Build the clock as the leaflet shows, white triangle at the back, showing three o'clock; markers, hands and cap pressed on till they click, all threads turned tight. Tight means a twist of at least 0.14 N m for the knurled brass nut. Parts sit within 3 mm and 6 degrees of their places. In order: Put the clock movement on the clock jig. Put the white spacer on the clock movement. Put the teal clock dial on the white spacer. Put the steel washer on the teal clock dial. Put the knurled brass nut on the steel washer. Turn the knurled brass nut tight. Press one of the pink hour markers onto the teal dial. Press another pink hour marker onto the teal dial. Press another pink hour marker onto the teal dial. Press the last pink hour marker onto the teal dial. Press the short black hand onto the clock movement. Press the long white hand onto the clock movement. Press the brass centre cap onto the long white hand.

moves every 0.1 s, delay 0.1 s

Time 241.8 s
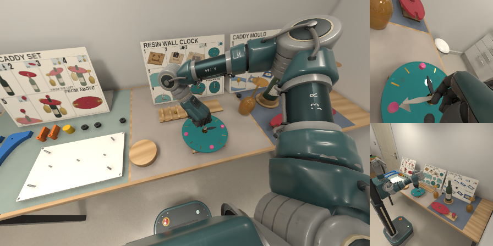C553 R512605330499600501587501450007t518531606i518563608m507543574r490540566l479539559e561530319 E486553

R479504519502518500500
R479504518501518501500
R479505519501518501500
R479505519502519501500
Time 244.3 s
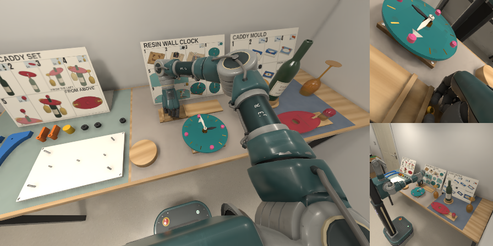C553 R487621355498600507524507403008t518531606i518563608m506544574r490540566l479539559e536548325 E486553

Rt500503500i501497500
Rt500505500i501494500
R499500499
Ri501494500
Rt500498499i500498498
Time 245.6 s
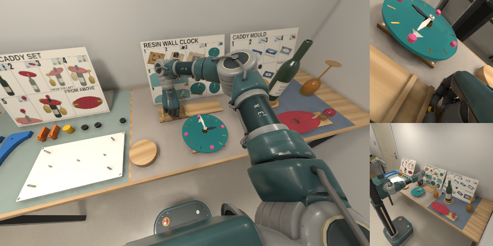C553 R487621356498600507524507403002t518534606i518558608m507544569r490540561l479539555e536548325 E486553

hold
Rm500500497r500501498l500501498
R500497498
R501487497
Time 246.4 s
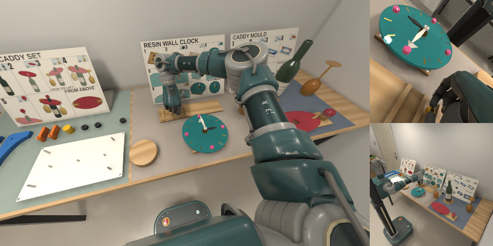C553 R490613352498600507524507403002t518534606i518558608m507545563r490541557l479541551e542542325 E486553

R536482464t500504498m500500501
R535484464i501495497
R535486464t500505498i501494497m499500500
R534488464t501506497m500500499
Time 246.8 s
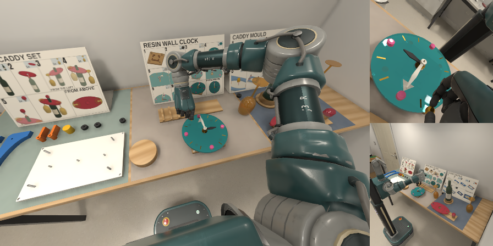C553 R504606338498600508524508403003t518534606i519558608m507545564r490543556l478542551e562534320 E486553

R532490466
R526493473i501493496
R519496480
R510502489t500506498i501494497l500500499e512499493
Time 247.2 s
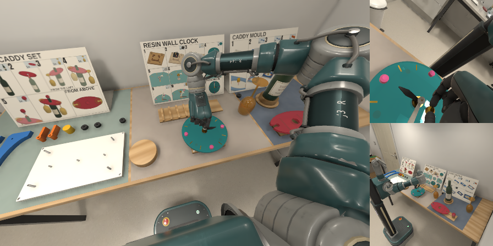C553 R517602325497600508524508403002t518534606i518558608m507545563r490543556l478542551e578531313 E486553

R504506495t500503499i501496498
R500505498m500500502r500500501l500500501
R500502498m500499503r500499502l501499502
hold
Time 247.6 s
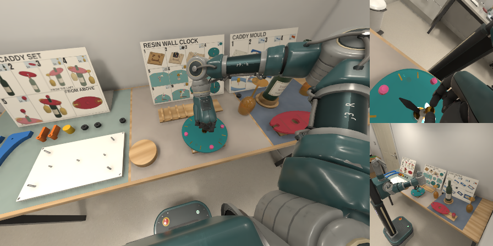C553 R520603322498600507524507403003t518534606i519558608m507545564r490543557l478542551e581532311 E486553

Rm500499502r500499502l501499502
R499500499
R499502499501500500500
R499505499502500500500
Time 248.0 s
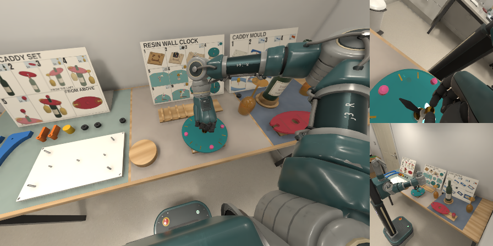C553 R520604322498600507524507403002t518534606i519558608m507544566r490542559l479540554e581532311 E486553

R499506499502500500500
R499506499
R499505499
R499504498
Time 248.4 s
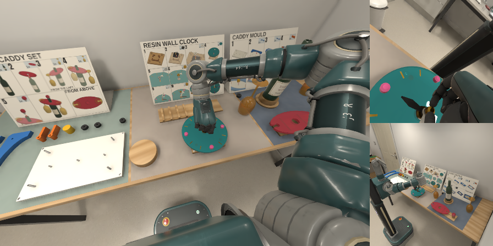C553 R520606322498600509524509403002t518534606i519558608m507544566r490542559l479540554e581532311 E486553

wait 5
Rm500500501
hold
hold
R499501499t501504498
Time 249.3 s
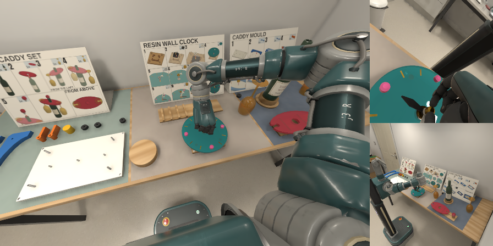C553 R520607322498600509524509403002t518534606i519558608m507544567r490542559l479540554e581533311 E486553

R500503499t501505498m500501499r500500499l500501499
R500505499i501495498m500501498r500501498
R500507499t501506497i501494497m500500497l500501498
R500507499t501507497i501493497m500500497r500501498
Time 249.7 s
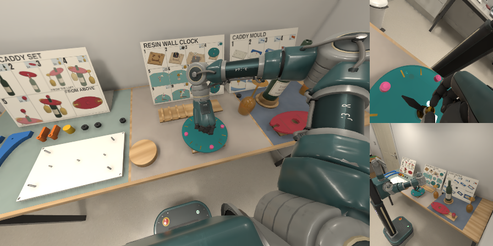C553 R520607322498600509524509403002t518534606i519558608m507545566r490542558l478541553e581533311 E486553

Ri501492496
R500503499t501508497i501491496m500501499
R500501499t501509497i501490496
R499499499r499501499
R499497499i502490495l500500499
Rt502510496
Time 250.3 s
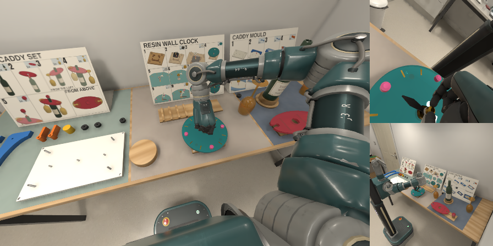C553 R520607322498600509524509403002t517534606i518558608m507545563r490543557l478541551e581533311 E486553

Rt502507497i502493496m500500499
Rt502508496i502492495
Ri502491494
Rt501509495i501490494
Rt501507496i501492495
R500500498t500503499i500497499
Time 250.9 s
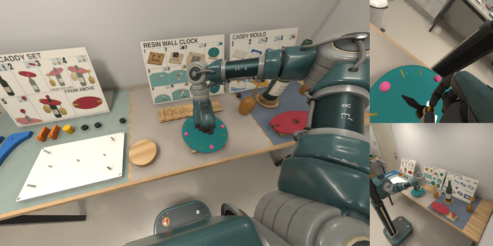C553 R520607322498600509524509403002t518534607i518558609m507545562r490543556l478541551e581533311 E486553

Rt501500500i501501500
Rt500499500i500502500
Rt500498500i500503500
Rt500496501i500503500
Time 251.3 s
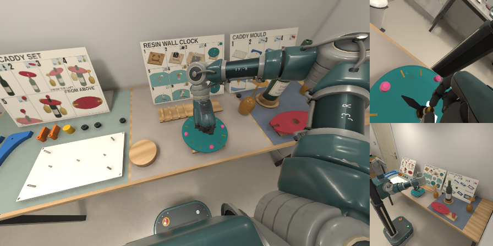C553 R520607322498600509524509403003t518534607i519559609m507545562r490543556l478541551e582533311 E486553

Rt500494501i500504500
Rt500496500i500504500m500500501r500499501l500500501
Rt500500499i499503499m500499506r500498503l500499503
R499497499t500500499i499503499m500499508r501496505l501497504
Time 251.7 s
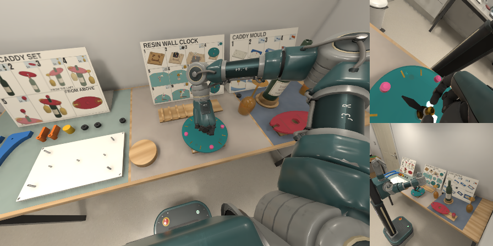C553 R520607322498600509524509403011t518528607i519563609m507545562r490543556l478541551e581533311 E486553

R500485499t499494500i498507499m500499508r500498506l501498505
R503473499t498488502i498512500m500500506l501499503
R518467497t498489502
R534467496t498493500i499506500m500500503r500500502l500500502
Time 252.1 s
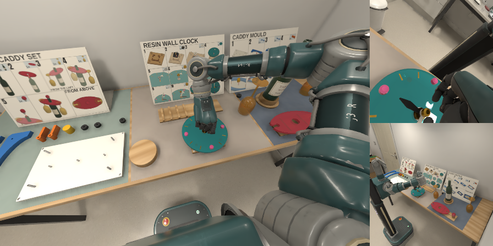C553 R521602322498600509524509403019t517523607i517571608m507544572r490540562l478539556e583531310 E486553

R545470495r500500502
R548475494t500499498r500500502e535502469
R547478495r500500502l501500502e533504468
R544481495
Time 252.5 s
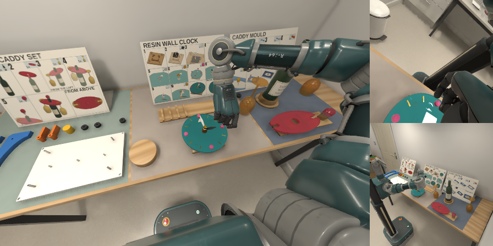C553 R538589321497600509524510403028t515517607i516577608m507544574r490540564l478539558e596531298 E486553

R537485495
R528488496
R515489498e508500489
R505489499e502493494
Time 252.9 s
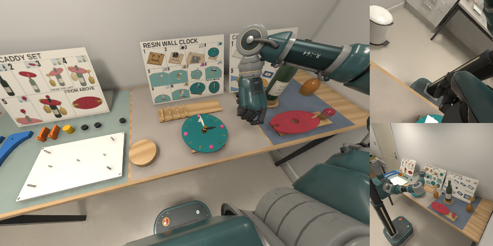C553 R553583319497600509524510403028t516517607i516577608m507544574r490540566l479539559e606534288 E486553

R500492499e500492497
R500497499500501499500e500498499
R500500499
hold
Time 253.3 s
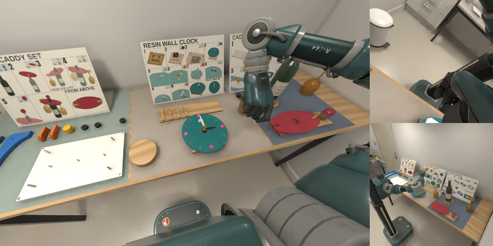C553 R555580319498600509524510403028t516517607i516577608m507544574r490540566l479539559e607532287 E486553

hold
hold
hold
hold
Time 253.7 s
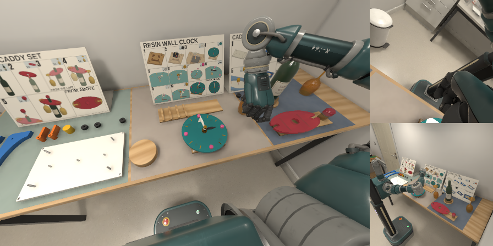C553 R555580319498600509523509403028t516517607i516577608m507544574r490540566l479539559e606532287 E486553

hold
hold
hold
hold
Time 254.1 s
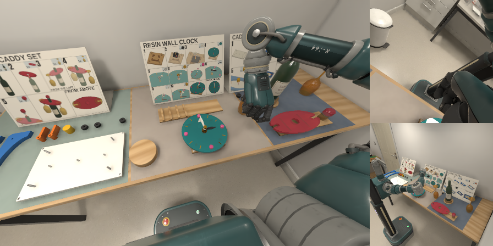C553 R555580319498600509523509403028t516517607i516577608m507544574r490540566l479539559e606532287 E486553

done
